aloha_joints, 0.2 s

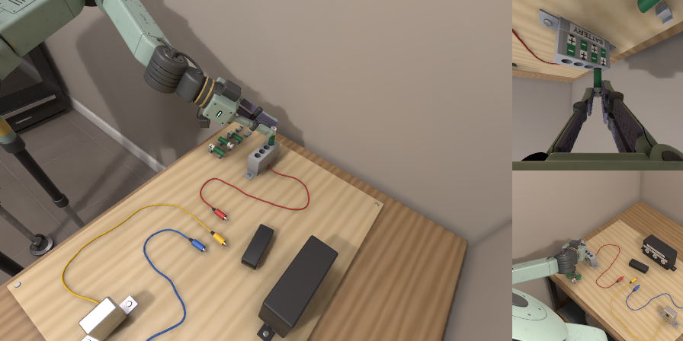R joints -66 104 94 126 141 52 100, 827 -3 103, 86 -9 -50, 11 99 0, 13. Torso joints 594. Base. Camera 733 -494 530, 11 64 -76, 99 -6 9
[-1.148, 1.815, 1.634, 2.197, 2.467, 0.910, 1.737, 0.11, 0.594, 0.000, 0.000, 0.000]

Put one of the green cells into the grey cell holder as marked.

[-1.146, 1.805, 1.643, 2.198, 2.483, 0.913, 1.733, 0.06, 0.594, 0.000, 0.000, 0.000]
